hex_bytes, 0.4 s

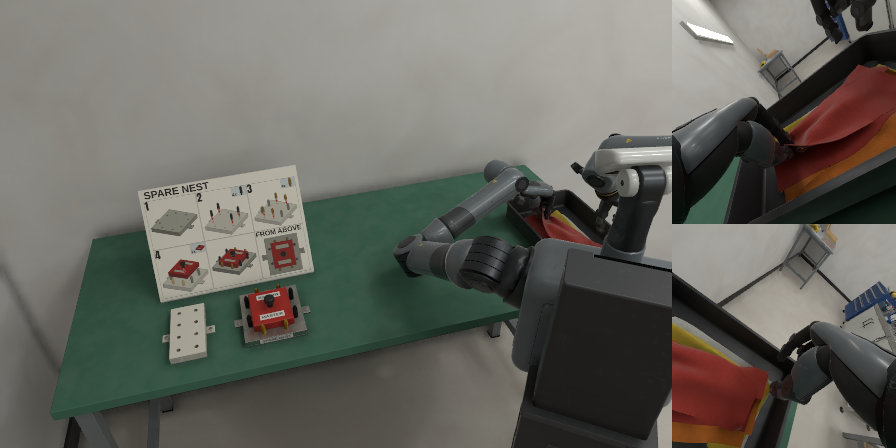R 679 849 1135, -7 100 0, 97 7 24, 19, tips 17 21 124, 26 71 125, 6 44 75, -13 41 67. L 569 914 1298, 27 96 5, -93 27 -23, 0, tips 15 -38 124, 24 -50 125, 6 -44 64, -13 -41 57. Base. Camera 1778, -3 58 82, 100 6 0

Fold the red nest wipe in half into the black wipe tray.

800800800800800800CB78008008008008008008008008008008008007FC8167FD800800800FFF8008008008008008008007F37F57FF7F67F4800800800
